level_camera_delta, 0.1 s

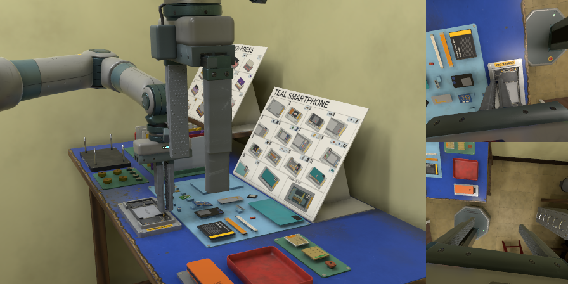R -22 167 548, 0 100 0, 35 0 -94, 128. L -122 441 1096, 0 100 0, -91 0 -41, 9. Base. Camera 1285, 0 25 97, 100 2 0

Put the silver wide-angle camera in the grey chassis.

R500500500500500500500 L501508491499500500499 B500500500
